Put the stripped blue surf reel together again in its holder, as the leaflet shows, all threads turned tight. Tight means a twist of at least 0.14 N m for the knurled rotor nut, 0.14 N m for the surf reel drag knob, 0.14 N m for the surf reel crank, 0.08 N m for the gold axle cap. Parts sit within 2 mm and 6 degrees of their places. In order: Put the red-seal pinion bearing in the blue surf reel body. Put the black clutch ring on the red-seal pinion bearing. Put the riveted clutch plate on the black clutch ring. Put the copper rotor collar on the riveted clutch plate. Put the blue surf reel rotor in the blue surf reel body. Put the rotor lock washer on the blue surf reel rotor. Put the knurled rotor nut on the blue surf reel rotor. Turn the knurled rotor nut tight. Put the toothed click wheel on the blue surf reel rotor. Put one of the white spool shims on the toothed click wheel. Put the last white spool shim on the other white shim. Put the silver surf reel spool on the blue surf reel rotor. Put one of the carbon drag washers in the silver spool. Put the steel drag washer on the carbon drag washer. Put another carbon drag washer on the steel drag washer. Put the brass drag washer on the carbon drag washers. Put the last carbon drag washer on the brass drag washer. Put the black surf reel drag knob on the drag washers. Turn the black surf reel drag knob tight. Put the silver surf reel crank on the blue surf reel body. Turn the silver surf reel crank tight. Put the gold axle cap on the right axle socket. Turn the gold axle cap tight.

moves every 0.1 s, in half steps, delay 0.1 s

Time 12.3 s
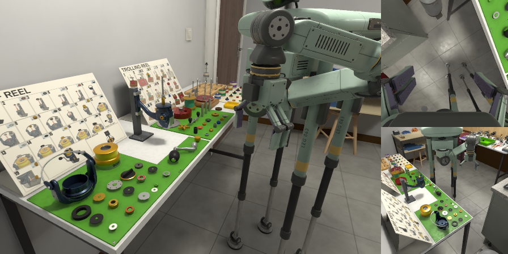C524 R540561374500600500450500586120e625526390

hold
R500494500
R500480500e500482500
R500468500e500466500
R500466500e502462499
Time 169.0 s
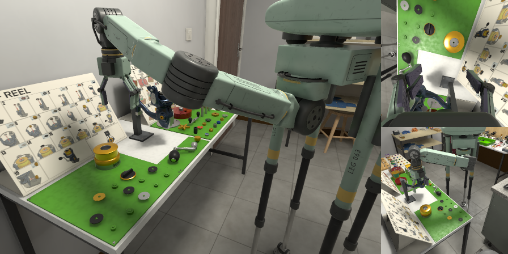C524 R439559425500600500403500525095e499524363

R451598456498530501500
R460590461499520503500
R474574468501512502500
R485550478
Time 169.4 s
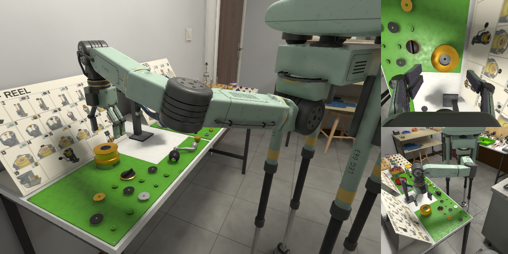C524 R430580416500600500410500543095e497536359

R492526488
R497512495
R499506498
hold
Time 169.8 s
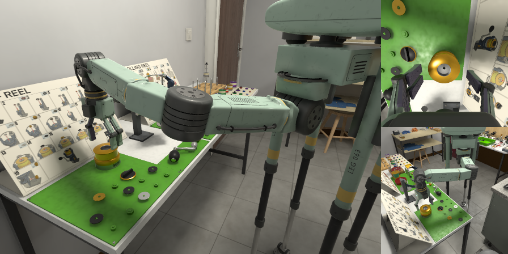C524 R428585413500600500410500544095e497540357

R500502500
hold
hold
hold
R500512500
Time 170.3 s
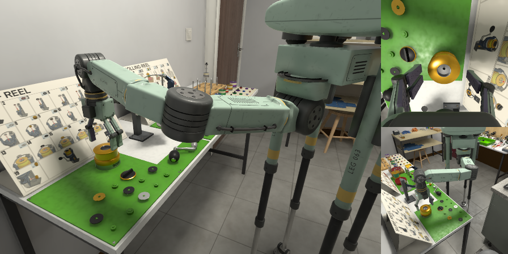C524 R428586413500600500410500544095e497540356

R500530500
R502552499
R503562501
R502552499
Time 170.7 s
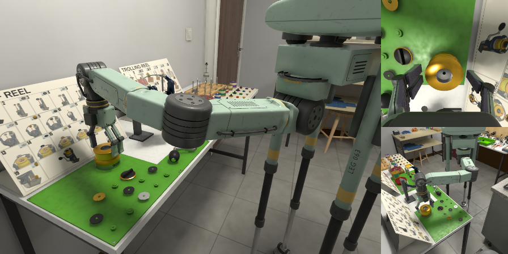C524 R429594413500600500410500544095e497543356

R500536500
R502518499
hold
R500500500
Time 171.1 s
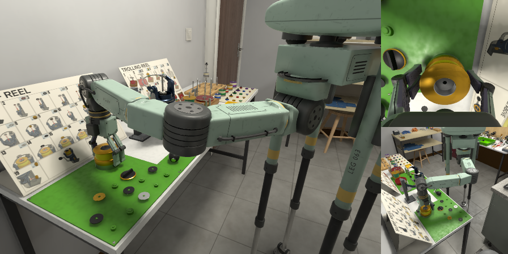C524 R429600413500600500410500544095e497547355

R498500501500500500479
hold
hold
hold
hold
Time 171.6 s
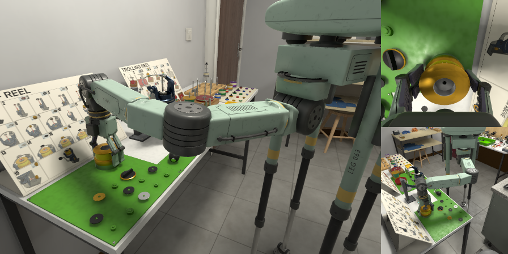C524 R429601413500600500410500544085e497547355

hold
hold
R500500500500500500492
hold
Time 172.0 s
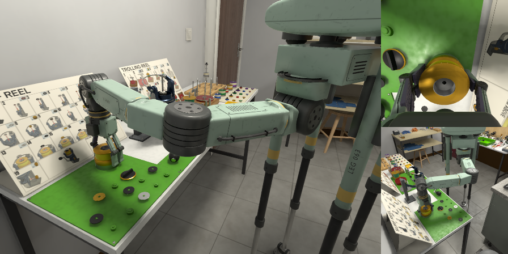C524 R429600413500600500410500544081e497547355

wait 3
R500486500
R500468500
R501436502
R506412504
R515394513
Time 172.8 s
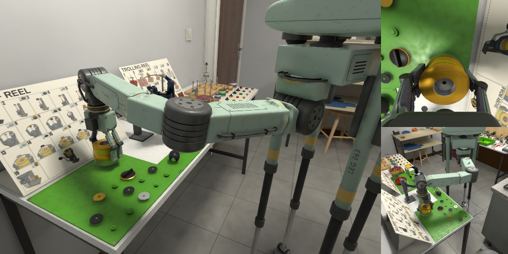C524 R429594413500600500410500544081e497544355

R527392525e507432515
R538392535e512422516
R543394540e512430521
R546394543
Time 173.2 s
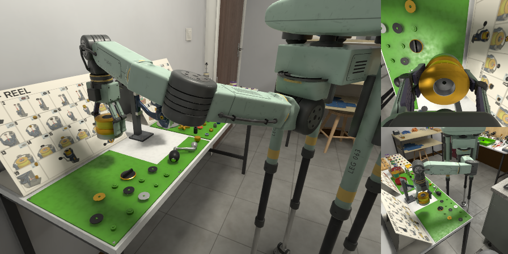C524 R434571418500600500410500544081e499530358

R546398543
R546396543
R546398543
R551408549
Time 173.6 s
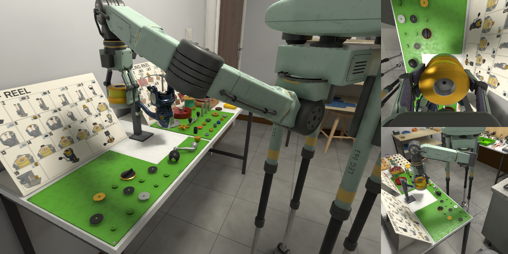C524 R444548427500600500410500544081e501517364

R560418558e504464538
R573440568e501474535
R580466573
R577484572
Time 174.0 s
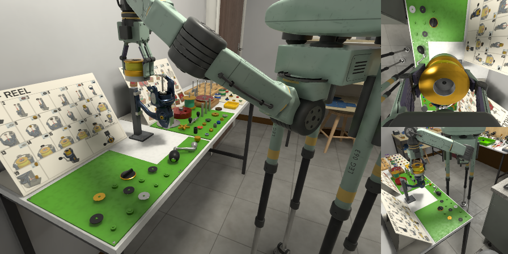C524 R457531439500600500410500544081e503509371

R570496565
R547500544
R528500527
R512500512
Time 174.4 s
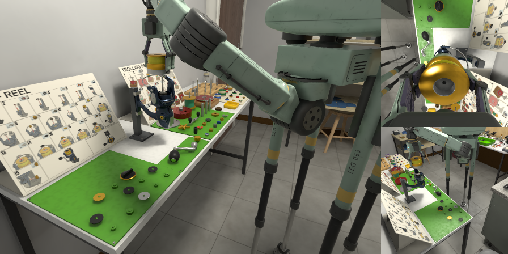C524 R472529453499600500410500544081e503505376

R507500506
hold
hold
R500500500
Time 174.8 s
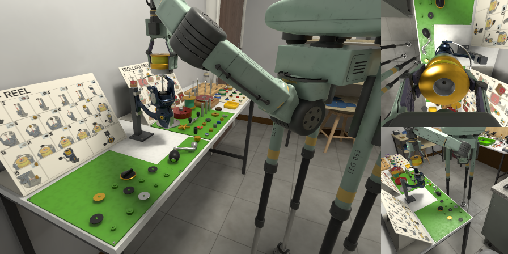C524 R474530454500600500410500544081e503505377

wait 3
R498508501
R498516501
R500522500
R500528500
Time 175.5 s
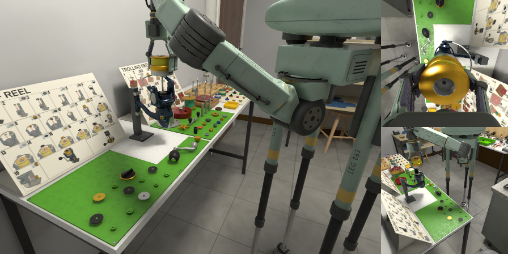C524 R473532455500600500410500544081e503506376

R500538500
R500550500
R500558500
R501556502
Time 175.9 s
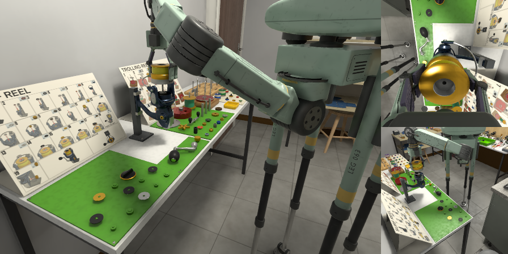C524 R473540454500600500410500544081e501509374

R501542502
R500522500
R500510500
hold
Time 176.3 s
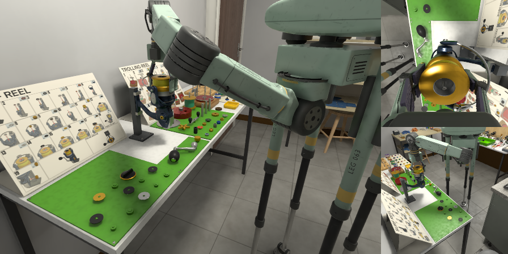C524 R473549454500600500410500544081e500513372

hold
R501504502500500500510
R501504502500500500509
hold
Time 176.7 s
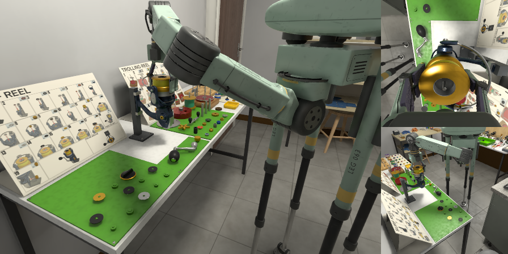C524 R474550455500600500410500544084e500514372

hold
R499492498
R499478498
R500456500
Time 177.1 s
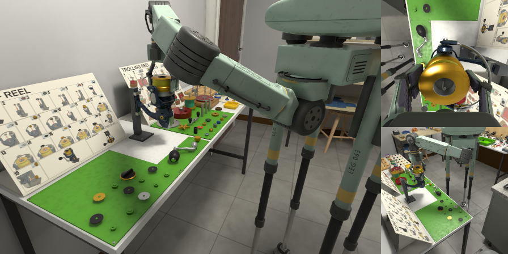C524 R473549455500600500410500544090e500513372

R500432500
R500426496500500500460
R500438485500498500460
R498464461498494501460
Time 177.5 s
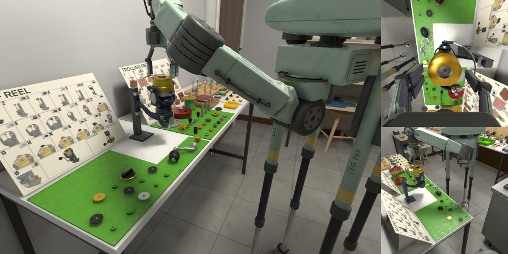C524 R474535454500600501410500544088e502508374

R493482433500490500460
R492502407500486500461
R491522394500484500500
R491550400499482498500
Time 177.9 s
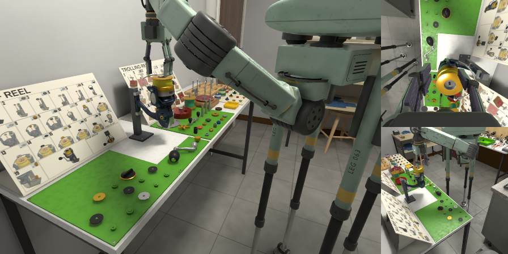C524 R472533438499600500407499537056e506507365

R494578419499482498500
R495600436497482499500
R495608447500484500500
R495610452500484500500
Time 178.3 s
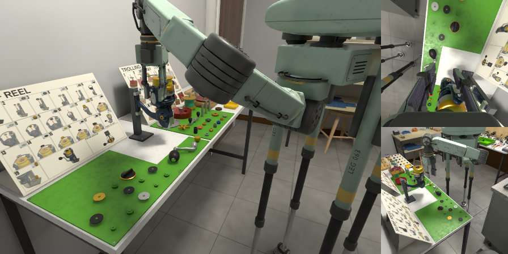C524 R471551421500600500403500524039e512516348

R496608453500484500500
R496612453500484500500
R496608453500486500500
R496606453500488500500
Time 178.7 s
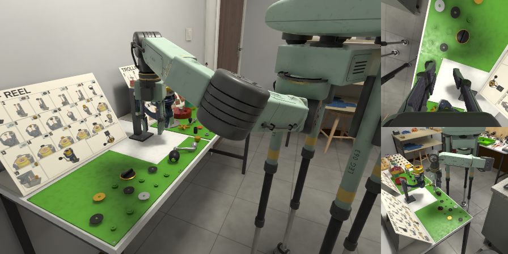C524 R470575411500600500401500512039e516528337

R496596458500490500500
R498576468
R500544480
R499524489
